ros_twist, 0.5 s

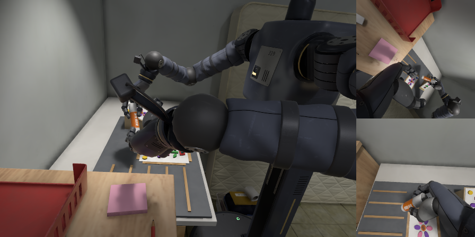R 538 -111 211, -14 55 -83, 86 -35 -37, 21, tips 15 31 124, 24 67 125, 5 67 125, -10 43 56, -22 42 51. L 501 216 343, 0 -100 1, -50 0 87, 70, tips 15 -4 125, 24 -89 126, 6 -89 125, -10 -40 66, -21 -39 59. Base. Camera 509 637 531, -17 -90 -40, -98 15 9

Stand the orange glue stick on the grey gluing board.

right_twist: {linear: {x: 0.026, y: -0.099, z: -0.091}, angular: {x: -0.61, y: -0.27, z: 0.28}}
right_gripper: {position: 0.006}
right_thumb: {thumb_x: 0.000, thumb_y: 0.000, thumb_z: 0.000}
right_index: {index_x: 0.000, index_y: 0.000, index_z: 0.000}
right_middle: {middle_x: 0.000, middle_y: 0.000, middle_z: 0.000}
right_ring: {ring_x: 0.000, ring_y: 0.000, ring_z: 0.000}
right_little: {little_x: 0.000, little_y: 0.000, little_z: 0.000}
left_twist: {linear: {x: 0.000, y: 0.000, z: 0.000}, angular: {x: 0.00, y: 0.00, z: 0.00}}
left_gripper: {position: 0.070}
left_thumb: {thumb_x: 0.000, thumb_y: 0.000, thumb_z: 0.000}
left_index: {index_x: 0.000, index_y: 0.000, index_z: 0.000}
left_middle: {middle_x: 0.000, middle_y: 0.000, middle_z: 0.000}
left_ring: {ring_x: 0.000, ring_y: 0.000, ring_z: 0.000}
left_little: {little_x: 0.000, little_y: 0.000, little_z: 0.000}
cmd_vel: {linear: {x: 0.000, y: 0.000}, angular: {z: 0.000}}
